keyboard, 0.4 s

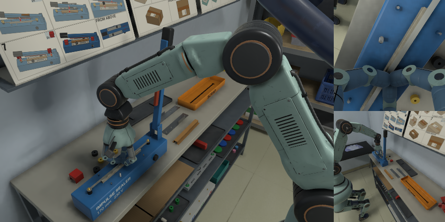R -133 575 553, -2 100 -2, -80 0 60, 0, tips 0 -7 132, 6 4 134, -6 4 134. Base. Camera 1489, 1 57 82, 100 -1 0

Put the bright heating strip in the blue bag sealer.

> z12 thumb 0 -12 3 index 14 8 4 middle -14 7 4
